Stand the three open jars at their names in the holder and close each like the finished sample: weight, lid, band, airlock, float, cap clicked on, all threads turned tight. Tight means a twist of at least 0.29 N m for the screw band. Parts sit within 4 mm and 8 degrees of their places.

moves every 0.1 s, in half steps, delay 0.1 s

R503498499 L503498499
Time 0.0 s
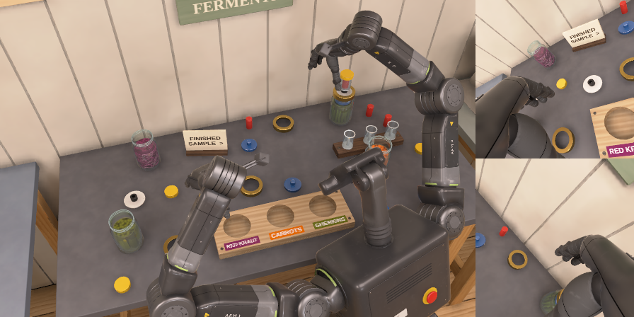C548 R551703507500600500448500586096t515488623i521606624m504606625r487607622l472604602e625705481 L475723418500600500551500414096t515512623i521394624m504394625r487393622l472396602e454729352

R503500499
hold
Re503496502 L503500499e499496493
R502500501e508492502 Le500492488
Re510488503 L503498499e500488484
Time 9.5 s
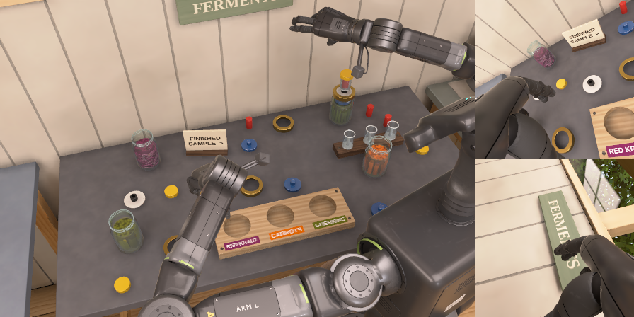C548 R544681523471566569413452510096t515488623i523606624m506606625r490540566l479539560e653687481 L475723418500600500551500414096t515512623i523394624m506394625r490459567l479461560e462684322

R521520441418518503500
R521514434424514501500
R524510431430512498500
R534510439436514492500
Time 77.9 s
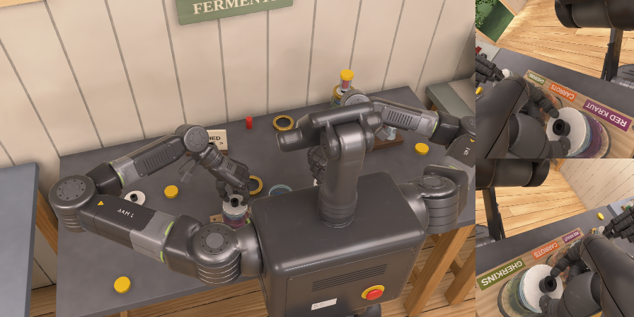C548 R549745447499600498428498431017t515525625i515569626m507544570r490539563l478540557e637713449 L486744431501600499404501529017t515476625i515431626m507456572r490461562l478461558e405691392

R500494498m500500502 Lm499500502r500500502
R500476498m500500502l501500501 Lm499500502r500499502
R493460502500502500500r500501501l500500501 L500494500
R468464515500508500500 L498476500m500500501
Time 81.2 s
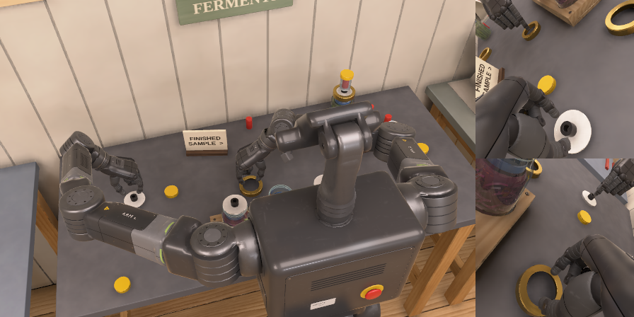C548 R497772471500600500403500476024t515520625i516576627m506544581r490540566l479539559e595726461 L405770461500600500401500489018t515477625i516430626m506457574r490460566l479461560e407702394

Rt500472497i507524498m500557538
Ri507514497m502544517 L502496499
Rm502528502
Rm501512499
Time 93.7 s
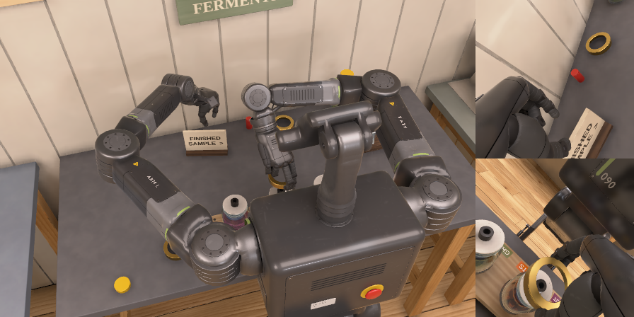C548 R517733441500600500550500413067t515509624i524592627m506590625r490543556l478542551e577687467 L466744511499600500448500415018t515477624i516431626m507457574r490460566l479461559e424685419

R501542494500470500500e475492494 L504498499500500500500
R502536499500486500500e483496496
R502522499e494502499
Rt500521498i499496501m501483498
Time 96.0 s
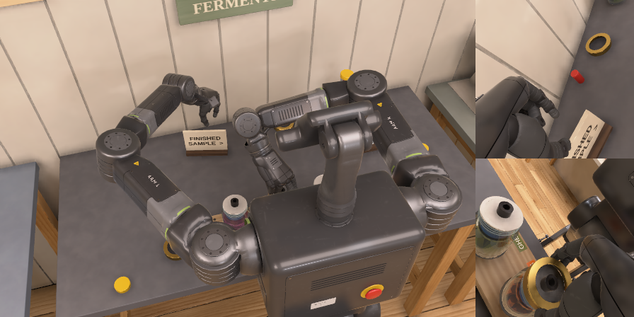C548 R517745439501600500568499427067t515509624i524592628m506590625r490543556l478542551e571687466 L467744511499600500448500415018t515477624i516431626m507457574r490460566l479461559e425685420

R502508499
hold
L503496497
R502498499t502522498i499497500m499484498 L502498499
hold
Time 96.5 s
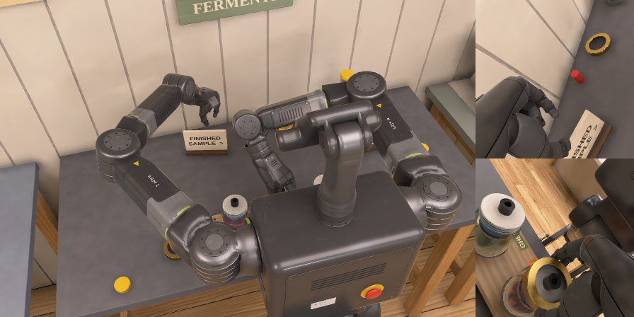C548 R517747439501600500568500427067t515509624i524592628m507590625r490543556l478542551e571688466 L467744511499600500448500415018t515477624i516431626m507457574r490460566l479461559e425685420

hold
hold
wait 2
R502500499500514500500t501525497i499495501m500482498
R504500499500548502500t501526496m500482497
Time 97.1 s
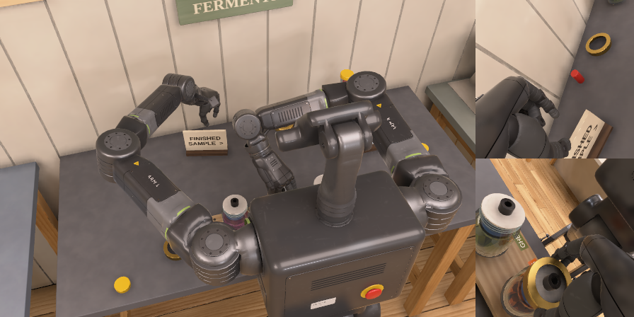C548 R517747439501600500568500427067t516509625i523592627m506590625r490543556l478542551e571688466 L467744511499600500448500415018t515477624i516431626m507457574r490460566l479461559e425685420

R506502499500582502500t500526496
R506502501500602500500i500494500
R506502501500604500500
R506502499500604500500
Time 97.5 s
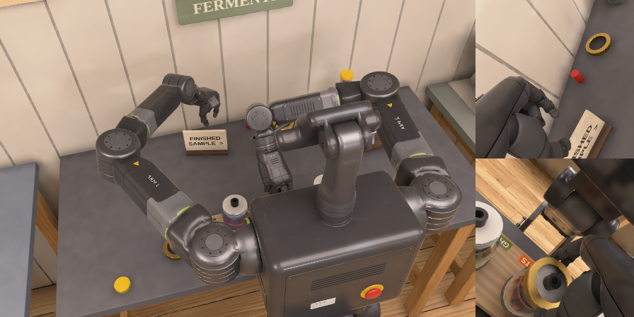C548 R517747439500600500530500405067t515509624i523592627m505590625r490543556l478542551e581690468 L467744511499600500448500415018t515477624i516431626m507457574r490460566l479461559e425685420

R506500499500604502500
R506502499500604502500
R506502499500602502500
R507502498500602500500
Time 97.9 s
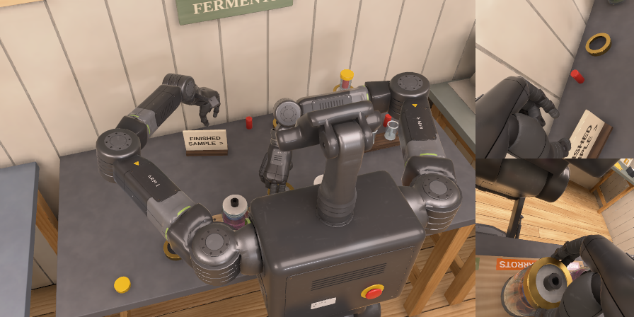C548 R518747439500600500462500408066t515510624i524592627m505590625r490543556l478542551e600691467 L467744511499600500448500415018t515477624i516431626m507457574r490460566l479461559e425685420

R507502498500604500500
R507502498500604502500
R507502498501600502500
R507502496503596503500
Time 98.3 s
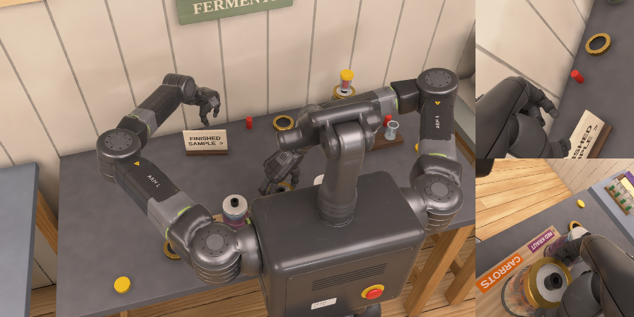C548 R518747439501600500416501445066t515510624i524592627m505591625r490543556l478542551e614685464 L467744511499600500448500415018t515477624i516431626m507457574r490460566l479461559e425685420

R506502493500602500500
R504502493498608501500
R501504494498610501500i499493501m501479497
R499502494500608502500
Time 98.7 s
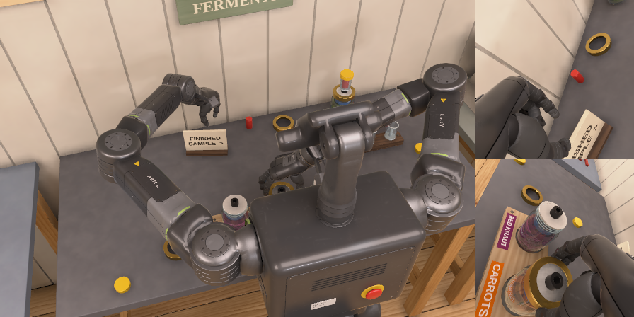C548 R519748439500600500402500517066t514511624i524593627m505591625r490543556l478542551e615683463 L467744511499600500448500415018t515477624i516431626m507457574r490460566l479461559e425685420

R499502494500606500500
R499502494500604500500
R499504494500604498500
R499504494500604498500
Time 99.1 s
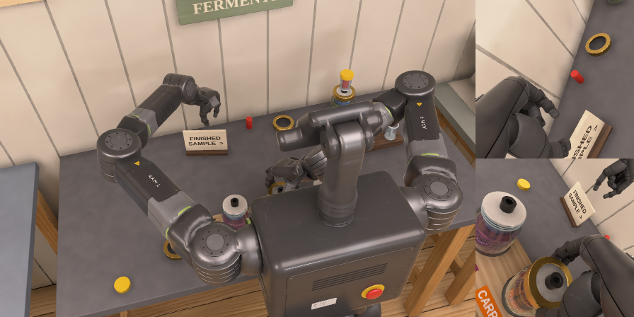C548 R519748438499600499436500577066t514510624i524593627m506591625r490543556l478542551e598691468 L467744511499600500448500415018t515477624i516431626m507457574r490460566l479461559e425685420

R498502493500604498500t503524497
R497502495500604498500
R497502495500604498500
R499502496500598498500
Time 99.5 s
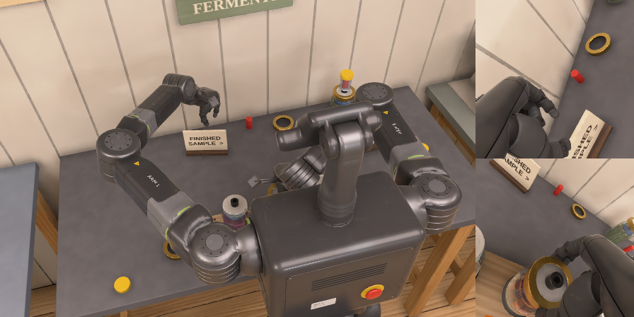C548 R518748438498600499500501600067t514510624i524593627m506591625r490543556l478542551e575696467 L467744511499600500448500415018t515477624i516431626m507457574r490460566l479461559e425685420

R499500496500566498500
hold
hold
hold
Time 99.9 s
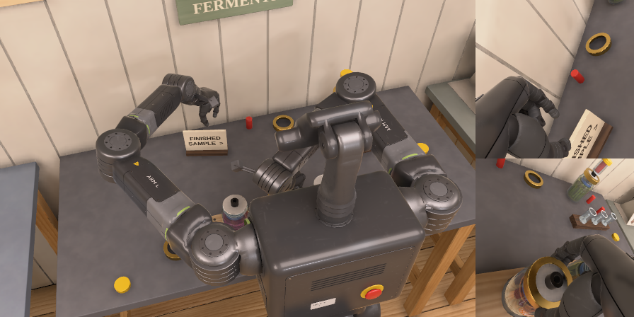C548 R518748437499600501544500590067t515510624i524593627m506591625r490543556l478542551e564687464 L467744511499600500448500415018t515477624i516431626m507457574r490460566l479461559e425685420

hold
R502498499
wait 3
Rt501515499i499496501m500488499
Rt500503500i500499500m500498500
Rt500499500i500501500m500501500
Rt500499500i500502500m500501500
Rt500499500i500502500m500502500
Rt500498500i500502500m500502500
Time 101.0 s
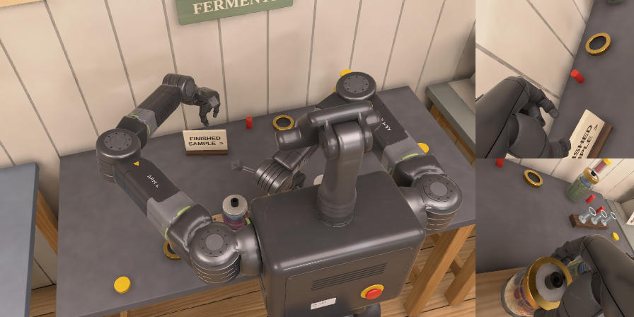C548 R518748437500600500545500590071t516508624i524595627m506593625r490543556l478542551e564687464 L467744511499600500448500415018t515477624i516431626m507457574r490460566l479461559e425685420

Rt500493500i500505499m500504500r500498502l500499502
Rt500491500i500506499r500499504l500499503
R500498498500486500500t500493500i500505499m500500501r500498507l501498506e506482501
R500500500500446500500l500499504
R502500500500408500500i500499500m500498500r500500504l500500502e551454508
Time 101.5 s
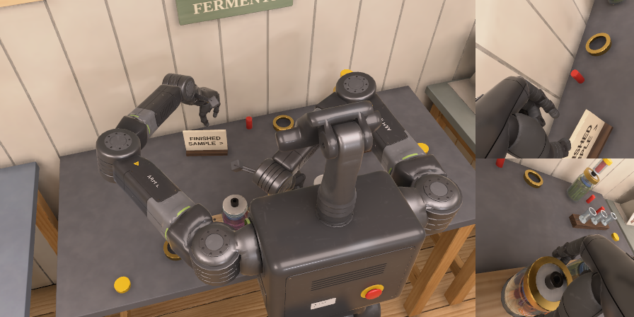C548 R518748437500600500542500591084t515500625i524601626m506596625r490542560l478540554e564686464 L467744511499600500448500415018t515477624i516431626m507457574r490460566l479461559e425685420

R504500501500388500500i500498500r500500502l500500502
R504496501500386502500t500501500i500497500r500500502e603460515
R501496502500386502500i500497500
R501496502500386502500i500496500r500500502l500500502e634478499
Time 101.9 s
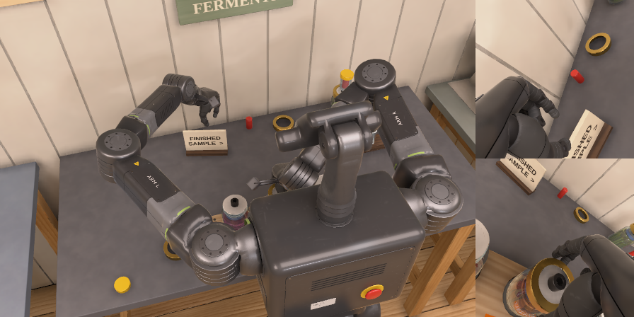C548 R518748438500600500477500597083t515499624i524599626m506594625r490541564l478540557e578678466 L467744511499600500448500415018t515477624i516431626m507457574r490460566l479461559e425685420

R502496500500386502500i500496500r500499501
R502496500500388502500r500499501l501500501e625480483
R502496500500392502500
R502496500500400502500
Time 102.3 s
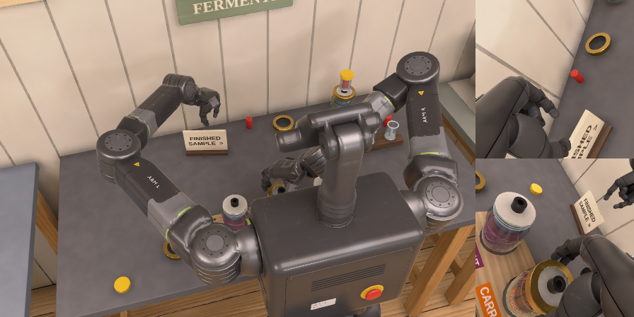C548 R518748438501600499417501555080t516500624i524594626m506594625r490540566l478540559e602674465 L467744511499600500448500415018t515477624i516431626m507457574r490460566l479461559e425685420

R500498500498418501500e526450479
R498496501497436503500 L500498498
R498496501498448501500
R500496500500452502500e491486496
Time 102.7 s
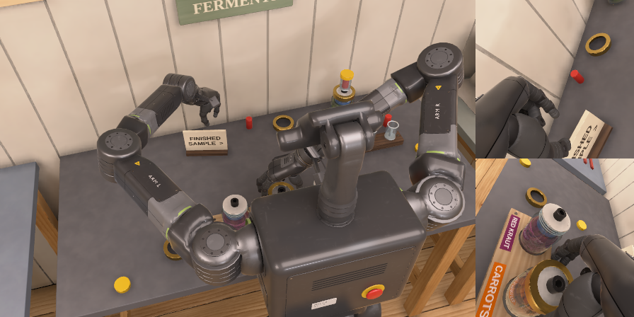C548 R518748438501600499400501505080t516500624i524594626m506594625r490540566l479540559e609665461 L467744511499600500448500415018t515477624i516431626m507457574r490460566l479461559e425685420

R500496500502448500500e512538511
R500500498500440502500e523600524
R502500499498434501500e519622525
R502498499498428501500
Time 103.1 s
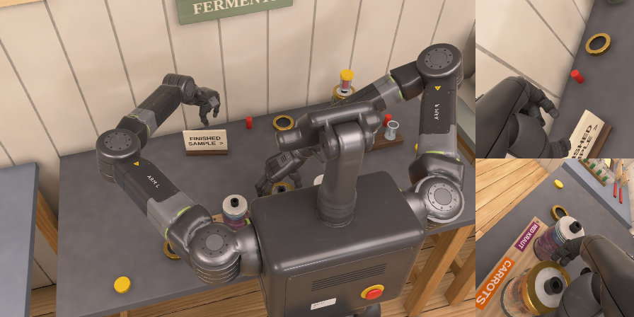C548 R517748438501600500406501466080t516500624i524594626m506594625r490540566l479540559e610670462 L467744511499600500448500415018t515477624i516431626m507457574r490460566l479461559e425685420

R502498499500412500500
R501498496502396500500
R499500496500386500500
R499500498500386500500e402528513
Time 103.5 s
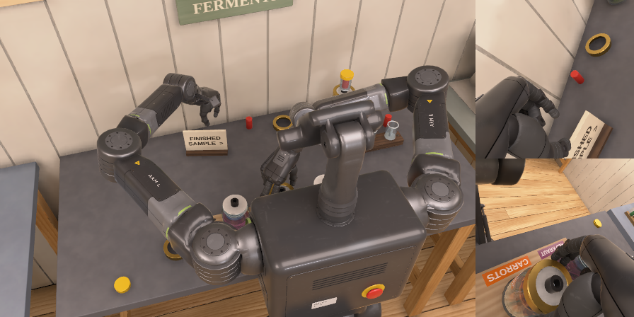C548 R518748438501600499439500421080t516500624i524594626m506594625r490540566l479540559e605687466 L467744511499600500448500415018t515477624i516431626m507457574r490460566l479461559e425685420

R499498498500384500500
R500498498502386500500e393502501
R500498498502386500500e392490495
R502500499502386499500t499503500i500499500m500496500e402478489
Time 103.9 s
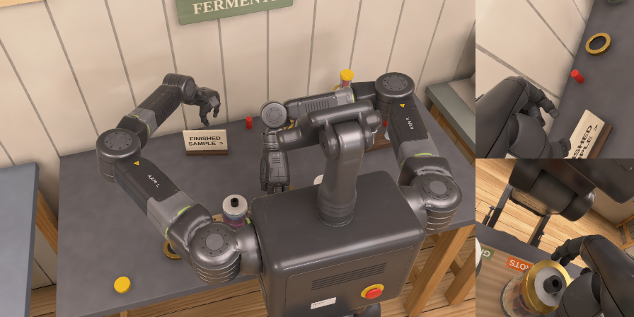C548 R518748438501600499511499401080t516500624i524594626m506594625r490540566l479540559e586691468 L467744511499600500448500415018t515477624i516431626m507457574r490460566l479461559e425685420

R502500499502384499500t499505500i500497500m500495500
R502498500502396499500m500495500e422472481
R502500500502432499500t500504500i500497500m500495500
R502498500502472500500t500499500i500497500m500495500
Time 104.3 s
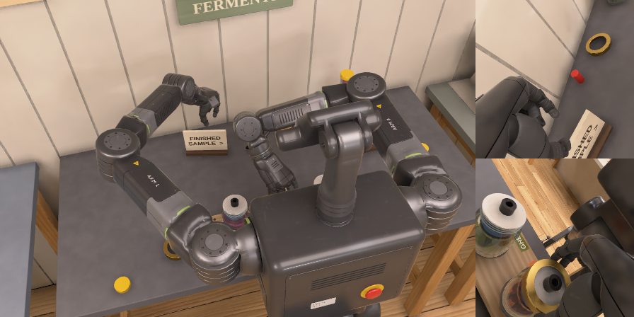C548 R518748438501600499576499435073t515503624i524592626m506590625r490540566l479540559e569688465 L467744511499600500448500415018t515477624i516431626m507457574r490460566l479461559e425685420

R504500499502494500500m500499500
Ri500497500m500501500
R502500500i500497500
R500504500500524500500t500501500i500501500m500499500
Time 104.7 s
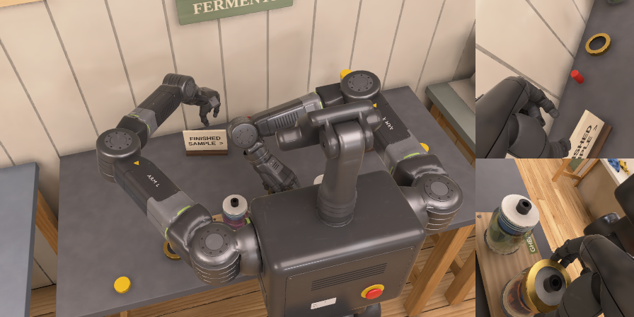C548 R518748438501600500584499445071t515503624i524589626m506589625r490540566l479540559e567686465 L467744511499600500448500415018t515477624i516431626m507457574r490460566l479461559e425685420

R500508500500562500500t501519500i499493500m500490499r500500498l500500499
R502512500500592502500t502536495i499484499m500482497r500500497l500500497
R502514500501604502500t503545490i498477498m500477495
R502516500500604502500t504543491r500500497
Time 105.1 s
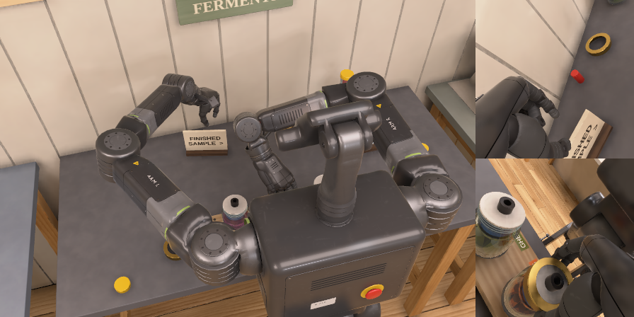C548 R517749438501600500561499421067t514507625i524589626m506588625r490540564l479540558e573689466 L467744511499600500448500415018t515477624i516431626m507457574r490460566l479461559e425685420

R502514500500604500500t505545489i498476497m500475495r500500497l501501498
R502512500500604500500l501501498
R504512501500606500500t504545489i498477498r500500497l500501498
R504512501500604502500
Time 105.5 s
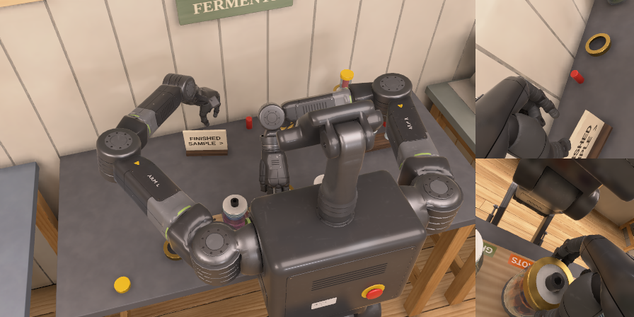C548 R517749439501600500496500400065t514507625i525588625m506587624r490540561l479540555e589692468 L467744511499600500448500415018t515477624i516431626m507457574r490460566l479461559e425685420

R504512501501606502500m499477496r500501497l500500498
R504512501502604500500
R504514501500604500500l500501498
R504514501500604500500r499501499l500501498
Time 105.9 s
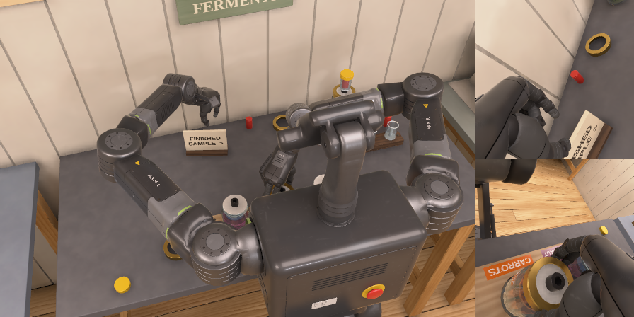C548 R517750439500600500433500426065t514507624i525588625m506587624r490541558l479541553e607690466 L467744511499600500448500415018t515477624i516431626m507457574r490460566l479461559e425685420

R504514499503598503500
R505512497506596501500
R505512497500604500500m500477495r500501499
R503512497496610499500
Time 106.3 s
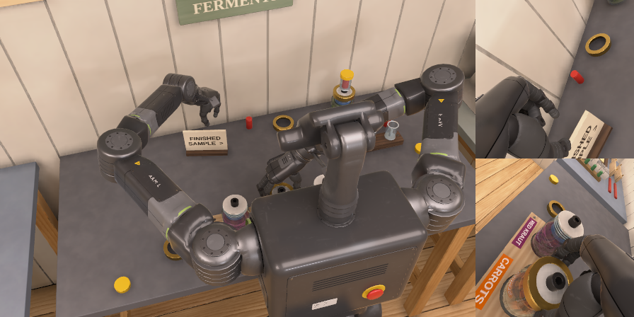C548 R518750439499600502401500483065t514507624i525588625m505586625r490541557l478542551e615683463 L467744511499600500448500415018t515477624i516431626m507457574r490460566l479461559e425685420

R503514497498614501500
R501514496500608500500
R500514498502608500500
R500512498500604498500
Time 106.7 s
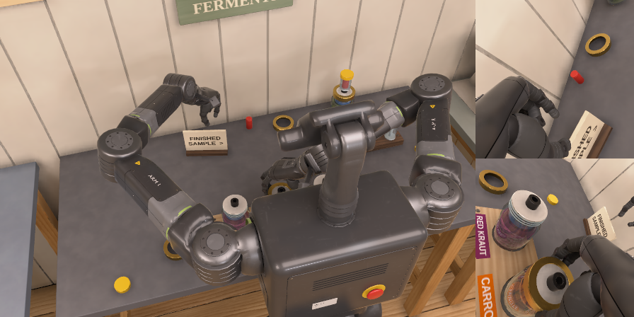C548 R518750439499600500415499553065t513507624i525587625m505586624r490542556l478542551e608692466 L467744511499600500448500415018t515477624i516431626m507457574r490460566l479461559e425685420

R500512498500588498500
R500512498500566498500
R500514498500554498500
R500514498500550498500
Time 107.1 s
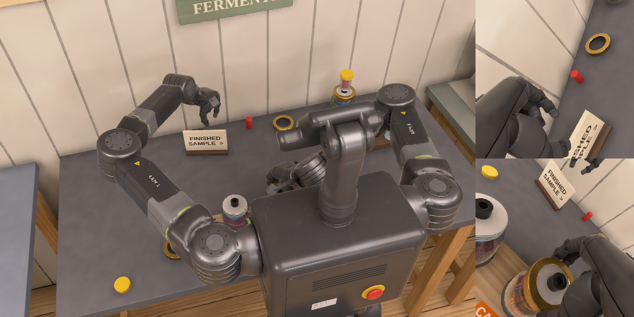C548 R518750439498600501458499591065t512506624i525586625m505585624r490542556l478542551e590700467 L467744511499600500448500415018t515477624i516431626m507457574r490460566l479461559e425685420

R500512498500548498500
R500512498500548498500
R502512499499550498500
R502512499499550498500
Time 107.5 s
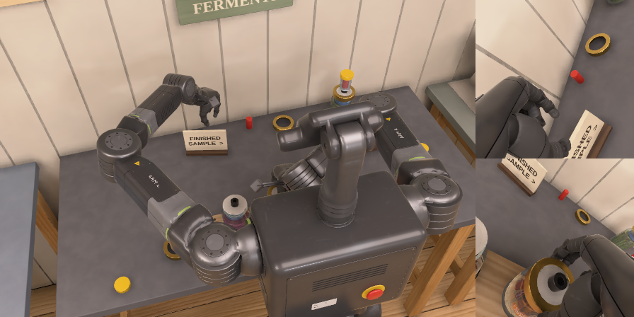C548 R518750439498600501489498599065t509506624i525586625m505586624r490542556l478542551e579704466 L467744511499600500448500415018t515477624i516431626m507457574r490460566l479461559e425685420

R504512499499550498500
R504512499500548498500
R506512499500540498500t514545490r500501499
R504512499499530498500
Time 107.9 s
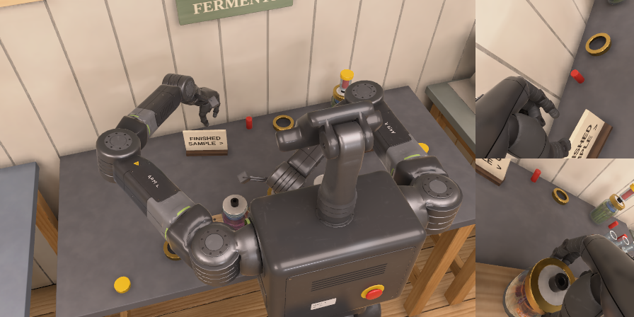C548 R518750439499600502516499599064t506507624i526586625m506586624r490542556l478542551e570694465 L467744511499600500448500415018t515477624i516431626m507457574r490460566l479461559e425685420

R506512499499522498500
R502498500500496500500t515546490
hold
R502500500
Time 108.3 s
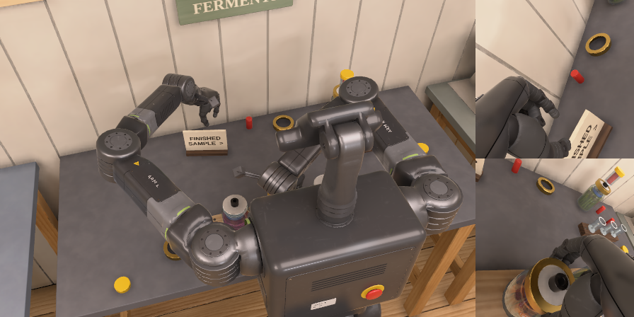C548 R518750439500600502531499595064t507507624i526586625m506586624r490543556l478542551e567690465 L467744511499600500448500415018t515477624i516431626m507457574r490460566l479461559e425685420

hold
hold
R500498498500500500500
hold
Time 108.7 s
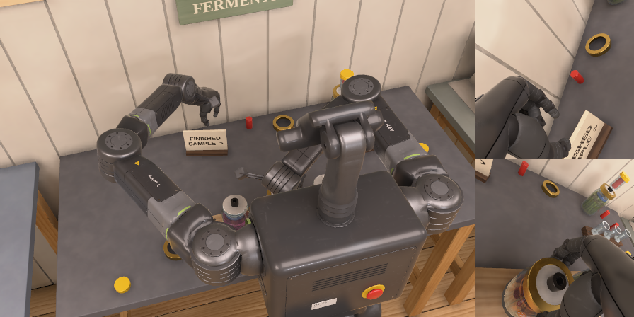C548 R518750439499600501528499596065t512506624i525586625m505585625r490543556l478542551e568690465 L467744511499600500448500415018t515477624i516431626m507457574r490460566l479461559e425685420

hold
Rt507547489
R502498499500500500500
hold
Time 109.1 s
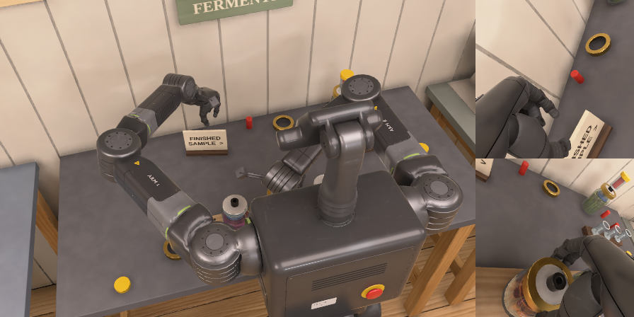C548 R518750438499600501527499596065t513506624i525586625m505585625r490543556l478542551e568690465 L467744511499600500448500415018t515477624i516431626m507457574r490460566l479461559e425685420

hold
R500498498t506547489
R502498499
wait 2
Rt505546489
hold
R500500500t502524498i498489500m501489499 L514500493
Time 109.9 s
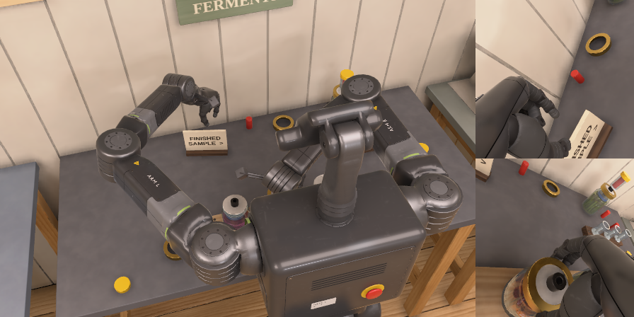C548 R518750438499600501527499596065t512506624i525586625m505585625r490543556l478542551e568690465 L467744511499600500448500415018t515477624i516431626m507457574r490460566l479461559e425685420

R500500502502502500500t501500500i500499500m500499500e496488499 L534502486504500501500
R500502502t500499500i500501500m500501500e491478496 L559506477506500501500
R500502500502500500500t501499500i500502500m500501500e491474496 L581510472510500502500
R500500500t501500500i500503500m500502500e495476497 L604516478512500503500
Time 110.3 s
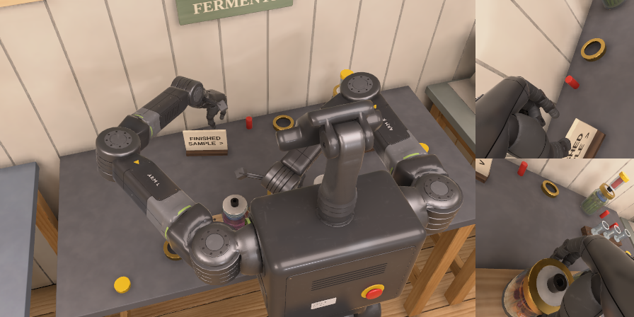C548 R518750439499600502528499596069t511503624i525587625m505586625r490543556l478542551e567688465 L474745508499600503448502415018t515477624i516431626m507457574r490460566l479461559e425683419

Rt501499500i500503500m500502500e497478497 L626522491516500504500
Rt502493500i500508500m501509500r500499504l500499503e497478497 L621528525518500504500
Rt504492500i499508500m501511500e497476497 L595536568519500505500
Rt503495500i499505500m501507500r500498507l501498506e493478494 L552540601517500504500
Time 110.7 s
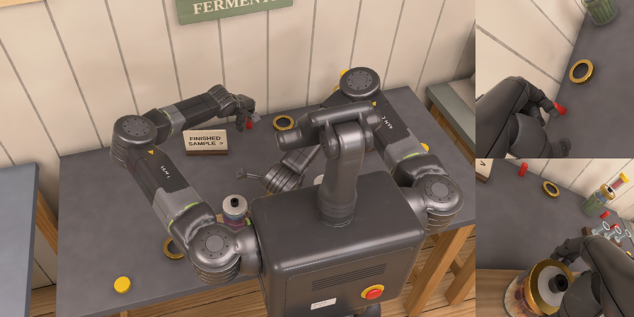C548 R518751439499600502528498596080t513498624i525594626m505592625r490542558l478541552e566683464 L496750510496599513448509415018t515477624i516431626m507457574r490460566l479461559e433681426

Rt502500500i499500500m501501500e495472495 L516540615518500502500
Rt500503501r500500504l500500503 L489540604516500502500
Rr500500502l500500502e493474494 L479538587514500501500
R501486496r500500502l500500502 L479538561510500502500
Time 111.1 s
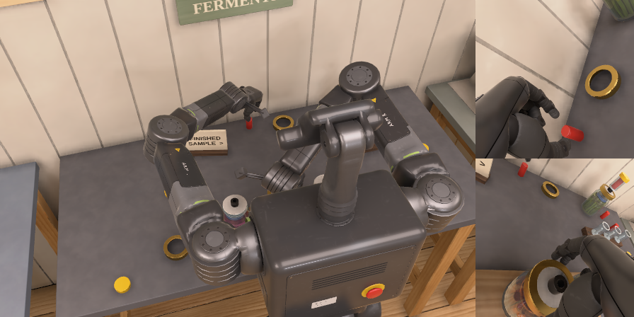C548 R518750439499600502528498596084t515497624i524596626m506596625r490541564l478540557e565679463 L499758531494597523447516417018t515477624i516431626m507457574r490460566l479461559e448691435

R500464498t500501500l501499502e504460493 L485534537508500502500
R513446507500496500500r500500501e527434492 L491522520
R533440526500488500500r500499501e563424495 L496512507
R560448551500476500500t500504500i500495500m500494500e620442506
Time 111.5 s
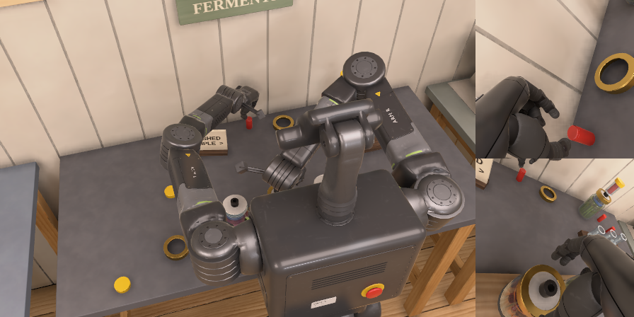C548 R519744440499600502526498597083t515498625i524596626m506596625r490541565l479539559e566671462 L497764538494596526447519418018t515477624i516431626m507457574r490460566l479461559e456700438

R585460576500466500500t500509500i500490500m500489500e673468509
R602476588500460500500t500511500i500489500m500488500e707490496
R609486594500456498500t500510500i500489500m500488500e722504473
R609492594500452498500t500510500i500491500m500495500e725522445
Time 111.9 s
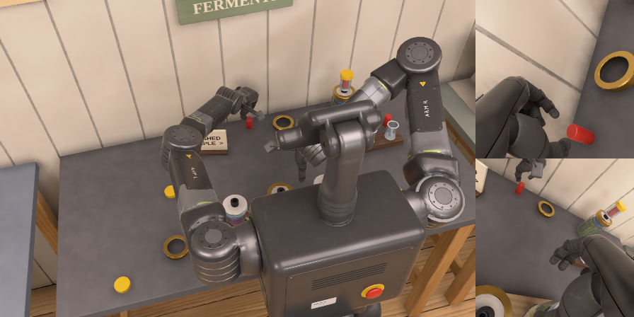C548 R532737453499600502507499600066t515506625i524587626m506586625r490540566l479539559e595663463 L496765538494596527447519418018t515477624i516431626m507457574r490460566l479461559e456701438

R605496595500448498500t500503500i500495500m500495500e715538420
R605500593502448499500t500502500i500497500m500497500e690552402
R605500595502448499500t500503500e659556394
R605504595502448499500t500499500m501500500e625556399
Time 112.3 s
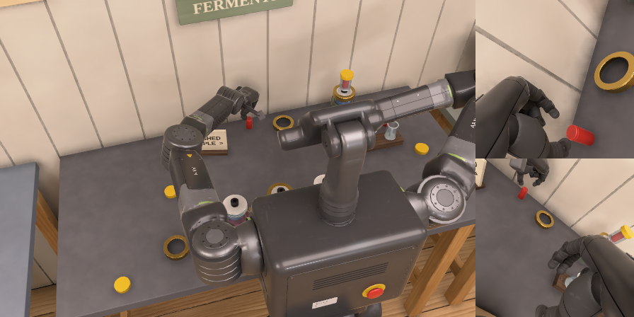C548 R555737474500600501470499595050t515513625i524578626m506578625r490540566l479539559e636669449 L497764539493596527447519418018t515477624i516431626m507457574r490460566l479461559e456701438

R601506594500450500500t500506499i499496499m500497499r500500499e586546416
R599512592502450500500t500501500i500499500m500499500r500501500e559536434
R596516589502452500500t500508499i500497499m499496499r500500499l500500499
R591522584502456499500t500499500i500502500m500501501r500500501l500500501
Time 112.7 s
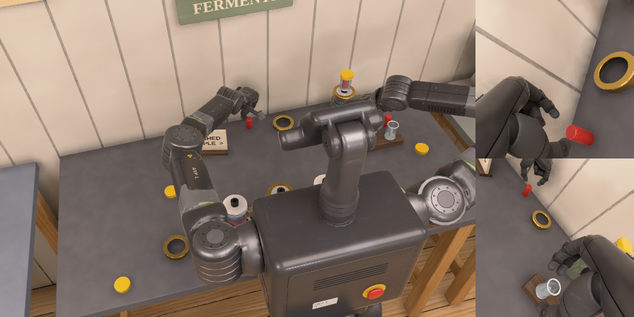C548 R575739492499600500440499580044t515517624i524576625m506576625r490540566l479539559e655678433 L497765538493596526447519417018t515477624i516431626m507457574r490460566l479461559e456701438

R588536579502458499500t500499500l500500501
R578546570502462499500
R561552556502468499500m500501500
R541552537502476499500l500500499
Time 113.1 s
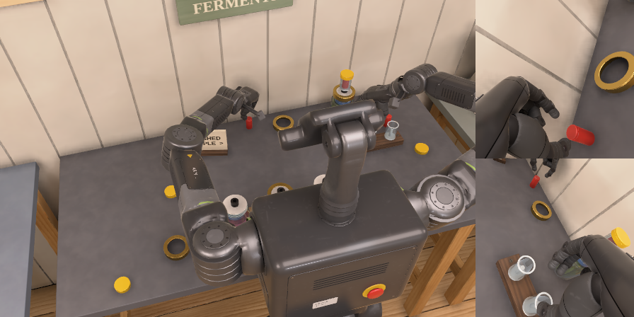C548 R591747507499600500421499562045t515517624i524577625m506577626r490540566l479539560e657683432 L497765539493596527447519418018t515477624i516431626m507457574r490460566l479461559e456701438

R521546517500484498500
R509534506500490498500
R502518500
R500506498502498500500
